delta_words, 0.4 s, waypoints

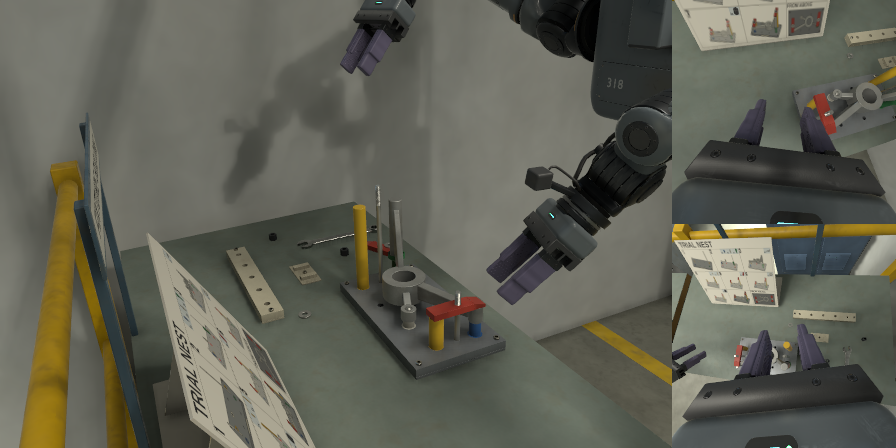R 29 140 1006, -53 74 -40, -60 0 80, 38. L 208 397 676, -69 72 0, 1 0 100, 49. Camera 587, -3 40 92, 100 6 0

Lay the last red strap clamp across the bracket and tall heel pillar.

R right 0 tipaway 0 L left 14 down 36 away 142 tipaway 1 cw 11 tipleft 1
